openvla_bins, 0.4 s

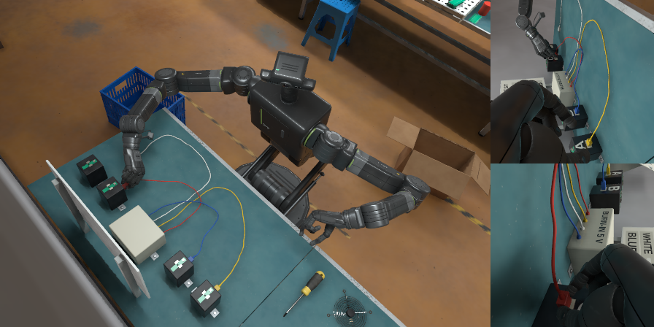R -443 76 1322, -56 78 26, 70 62 -36, 5, tips 16 33 124, 16 60 125, 6 46 63, -10 43 56, -22 42 50. L 201 237 1140, -57 78 25, 71 63 -33, 16, tips 15 -25 124, 15 -69 125, 6 -43 74, -10 -40 66, -22 -39 59. Base. Camera 1221, 11 -57 -82

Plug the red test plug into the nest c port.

126 129 127 128 128 128 0 128 128 128 128 128 128 128 128 128 128 128 128 128 128 128 128 128 128 128 128 128 44 128 128 128 128 128 128 128 128 128 128 128 128 128 128 128 128 128 128
